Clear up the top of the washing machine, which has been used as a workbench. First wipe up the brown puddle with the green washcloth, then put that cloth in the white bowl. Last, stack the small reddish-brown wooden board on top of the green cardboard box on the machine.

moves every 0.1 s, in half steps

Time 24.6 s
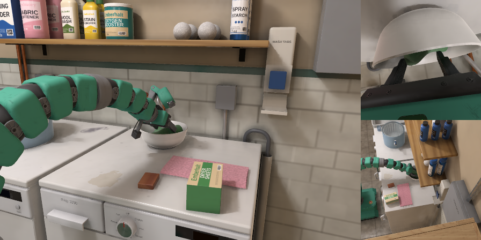C515 R486572494538559571412500547071e433524395

R487424464499496501500
R488422445496494502503
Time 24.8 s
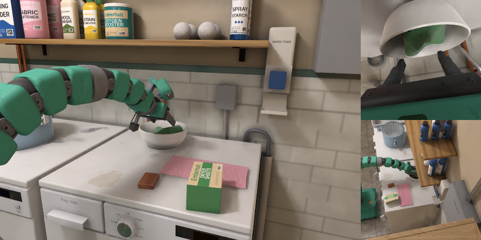C515 R485565490537560571411500546078e432519391

R492440420496490502500
R494470400494486503500
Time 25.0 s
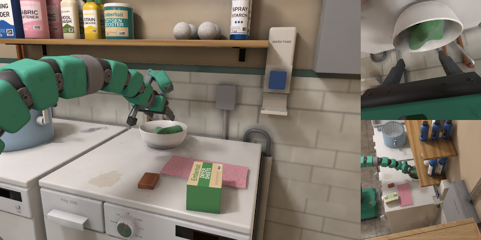C515 R484559480534561572409501542078e432514383

R497494391494486503500
R494510391494488503500
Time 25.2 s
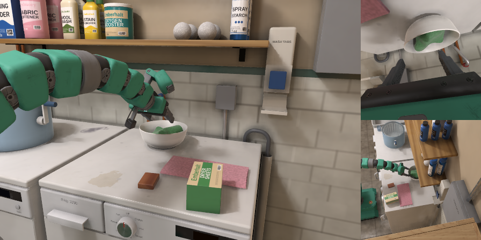C515 R483559468530562573407501538078e433511371

R492522390493488502500
R493526393493488502500
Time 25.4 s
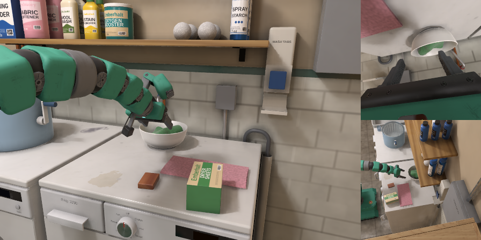C515 R482562457527563573406501534078e435509359

R493536396493488505500
R490538396493488505500
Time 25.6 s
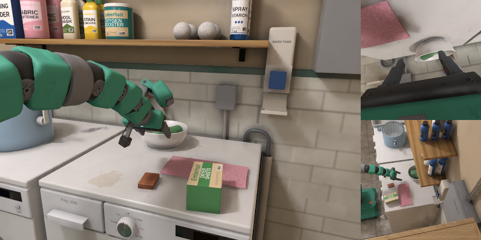C515 R481566446523564573405500530078e437510348

R491538397493490502500
R488538394493490502500
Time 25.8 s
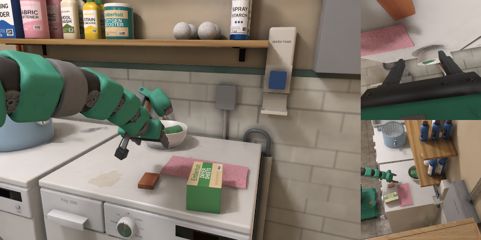C515 R480570434521565573404501527078e438511337

R490538396494490503500
R489536400494488503500
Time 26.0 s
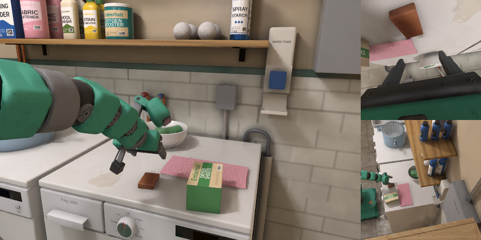C515 R479574423518566573403501524078e438513326

R492530420493490502500
R495524441
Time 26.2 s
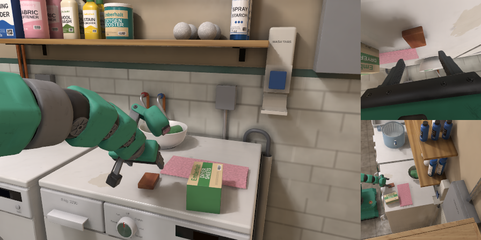C515 R478576417516567573402501521078e439516318

R500512467496496502500
R500502489
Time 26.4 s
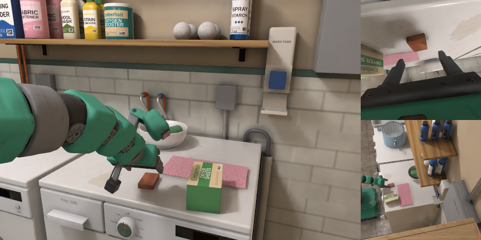C515 R478578413515568572402500519078e439517314

hold
hold
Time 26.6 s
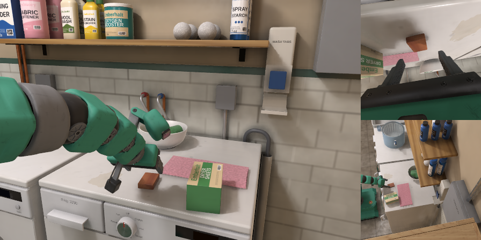C515 R478578413514568572402500519078e439517314

hold
hold
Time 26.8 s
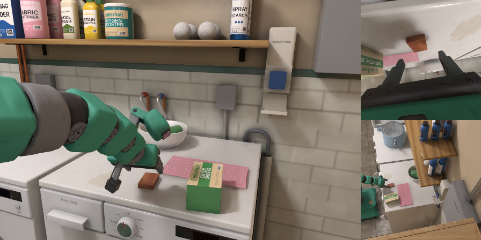C515 R478578413514568572402500519078e439517314

R505510510
R508522521500502500500
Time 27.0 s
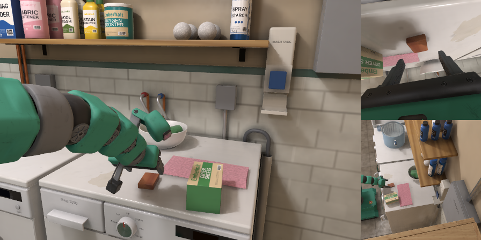C515 R478579413514568572402500519078e440518315

R511534532
R513536533501502499500
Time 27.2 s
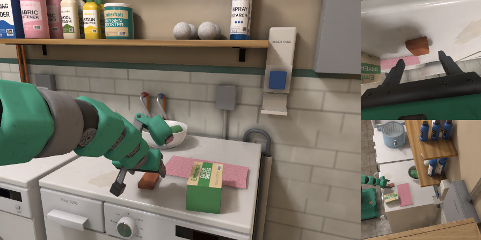C515 R479583417515568571402500520078e442519319

R509530522
R502518507500502500492
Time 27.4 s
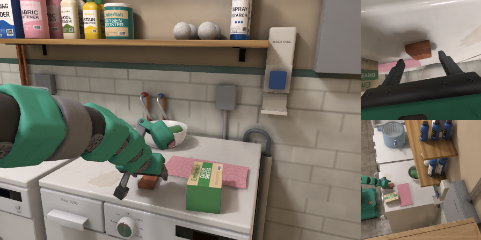C515 R481587420515568572402500520078e444520322

R500508500
R500504500
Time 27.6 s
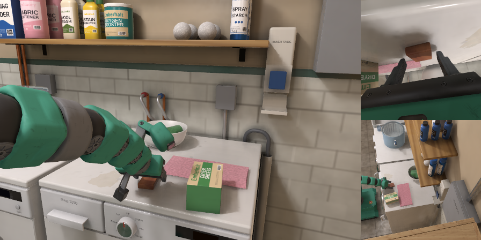C515 R481588420516568571402500521070e444521322

hold
R499500499500500500492
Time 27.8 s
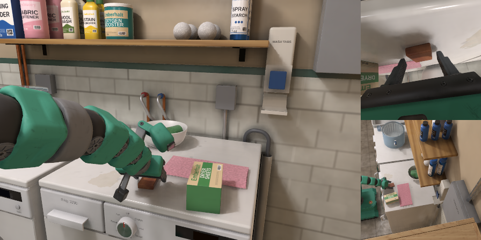C515 R481588420516568571402500521062e444521322

hold
R500498500500500500492
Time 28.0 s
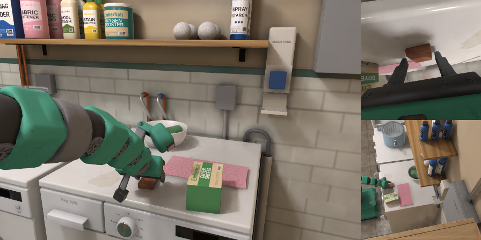C515 R481588420516568571402500521054e444521322

hold
R500498500500500500492
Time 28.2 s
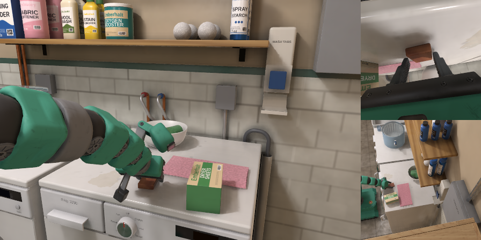C515 R481588420516568571402500521054e444521322

hold
R500498500500500500492
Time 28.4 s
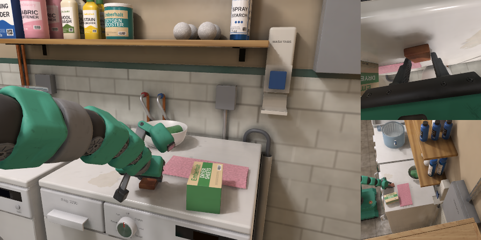C515 R481588420516568571402500521044e444521322

hold
hold
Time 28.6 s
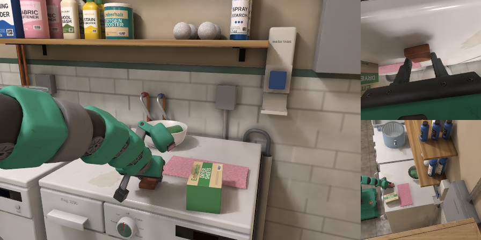C515 R481588420516568571402500521044e444521322

hold
R501474499500500500492
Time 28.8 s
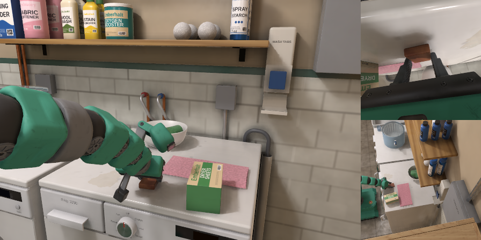C515 R481588420516568571402500521044e444521322

R506448497
R515422492
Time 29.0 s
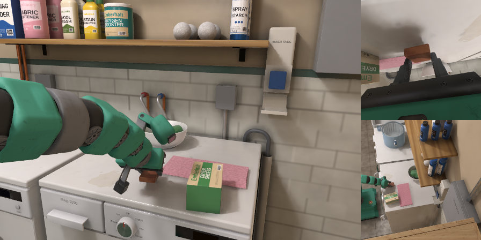C515 R481581419515568571402500521044e443519322

R524410489
R537410483
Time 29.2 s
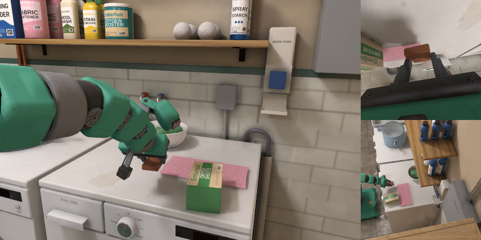C515 R484571418515568571402500521044e442515320

R556420478
R572444471
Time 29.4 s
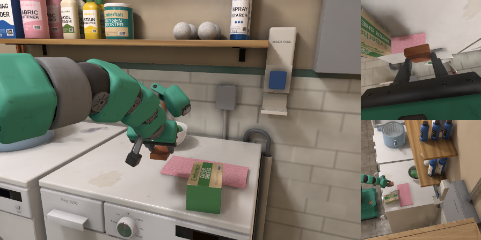C515 R491563415515568571402500520044e444513319

R585468464
R593488461
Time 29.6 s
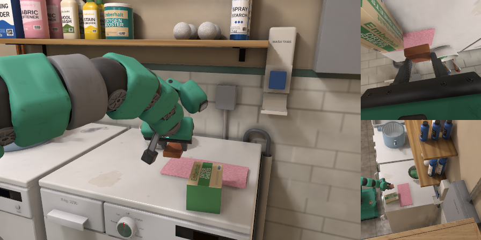C515 R500561410515568572402500520044e449514318

R593496461
R585512464
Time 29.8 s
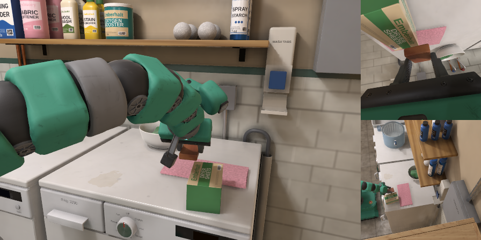C515 R510561406515568572402499520044e454517317

R572526469
R551532479
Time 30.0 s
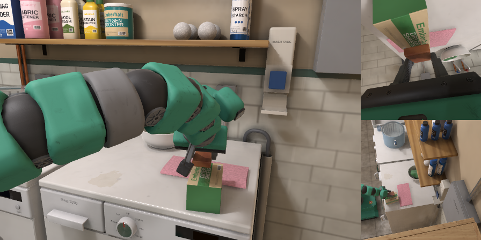C515 R517564402515568572402500520044e459520317

R526528489
R511516497
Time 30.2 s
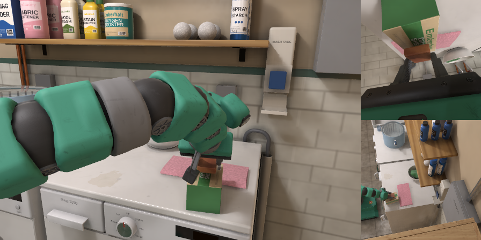C515 R519567402515568572402500521044e461522317

R503504497
hold
